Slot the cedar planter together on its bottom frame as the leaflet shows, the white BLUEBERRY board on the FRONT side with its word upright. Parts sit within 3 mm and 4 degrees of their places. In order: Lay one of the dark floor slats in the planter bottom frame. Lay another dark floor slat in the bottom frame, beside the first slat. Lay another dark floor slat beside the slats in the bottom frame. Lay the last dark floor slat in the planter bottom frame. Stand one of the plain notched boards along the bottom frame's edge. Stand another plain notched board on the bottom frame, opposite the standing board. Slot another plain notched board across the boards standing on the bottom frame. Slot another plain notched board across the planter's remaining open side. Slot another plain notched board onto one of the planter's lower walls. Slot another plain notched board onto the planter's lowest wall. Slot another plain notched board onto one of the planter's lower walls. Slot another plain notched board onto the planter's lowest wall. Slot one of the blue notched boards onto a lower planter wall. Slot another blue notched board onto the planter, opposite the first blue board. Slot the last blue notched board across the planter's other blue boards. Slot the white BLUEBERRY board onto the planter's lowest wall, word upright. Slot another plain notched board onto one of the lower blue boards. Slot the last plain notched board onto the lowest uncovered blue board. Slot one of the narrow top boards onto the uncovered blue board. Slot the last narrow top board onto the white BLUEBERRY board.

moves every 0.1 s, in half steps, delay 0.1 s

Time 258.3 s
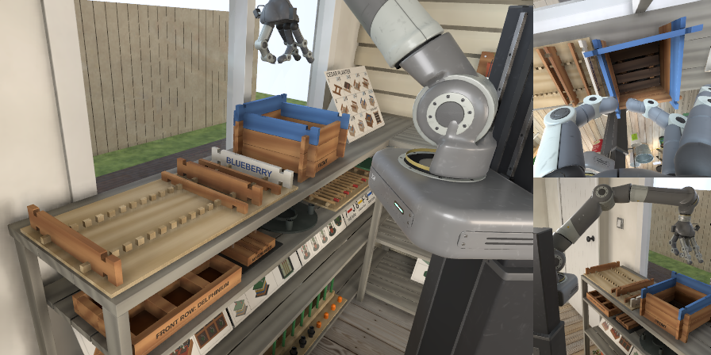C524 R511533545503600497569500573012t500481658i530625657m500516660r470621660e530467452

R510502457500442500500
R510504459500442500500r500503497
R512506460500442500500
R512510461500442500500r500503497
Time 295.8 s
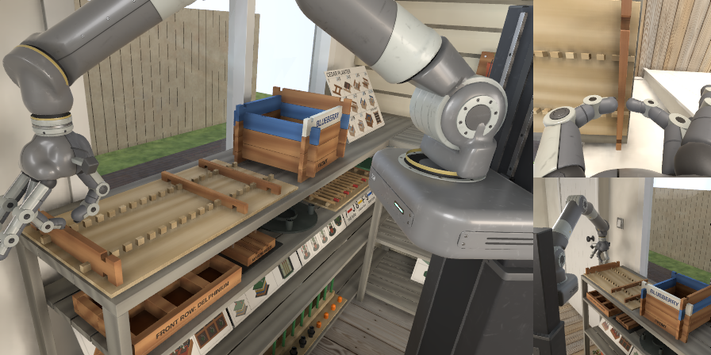C524 R417596398501600500443500418012t500481657i530624657m500517660r470625657e505480399

R498520502
hold
R500502500
hold
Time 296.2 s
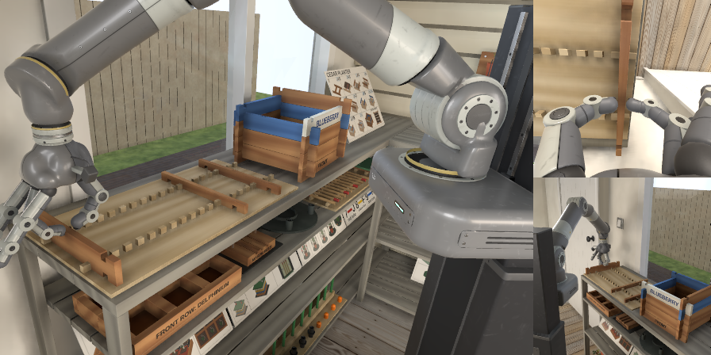C524 R417600399500600500443500418012t500481657i530624657m500517660r470625657e503483398

R500500500
Rt500504501m500495500
hold
Rt500505500m500494499
Rt500505500m500494500
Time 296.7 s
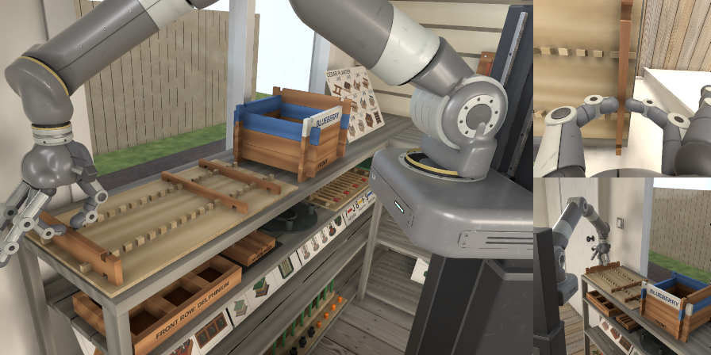C524 R417600399500600500443500418007t500483658i530624657m500514661r470625657e503483398

Rt500500499m500498499
Rt500502497i500496503m500494496r500497503
Rt500505496i500493506m500490494r500493506
Rt500506496i500492506m500490494r500493506
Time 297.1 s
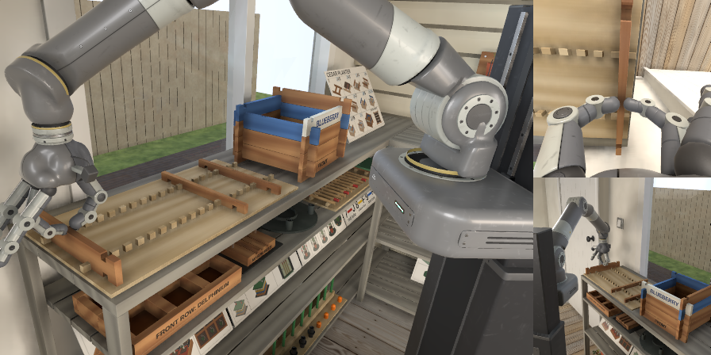C524 R417600399500600500443500418005t500484658i530624658m500512661r470624657e503483398

Ri500492506r500492506
Rt500507496i500492506r500492506
Ri500492505r500492506
Ri500492505r500492505
